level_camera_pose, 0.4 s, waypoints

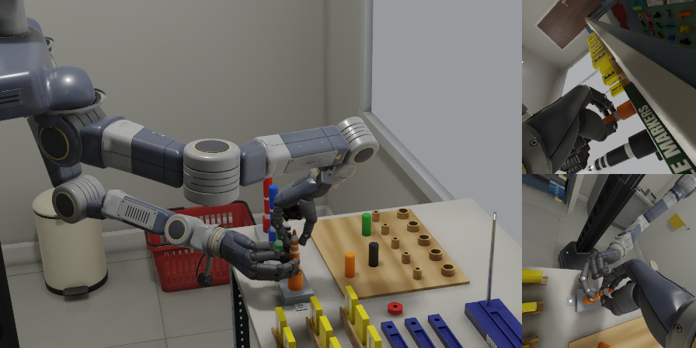R 36 782 1442, 0 100 -1, -94 0 35, 12, tips 15 33 124, 24 60 125, 6 60 125, -10 40 66, -22 39 59. L 29 835 1441, 100 5 8, -8 0 100, 12, tips 15 -33 124, 24 -60 125, 6 -60 125, -10 -43 55, -22 -42 51. Base. Camera 905, -2 41 91, 100 4 0
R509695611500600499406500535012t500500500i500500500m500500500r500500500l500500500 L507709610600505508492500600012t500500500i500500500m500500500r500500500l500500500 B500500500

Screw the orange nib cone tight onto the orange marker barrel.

R509695610501600500433501575004t501506498i499494498m500495498r500500499l501500499 L507709610600505508492500600000t502482494i497509497m500508496
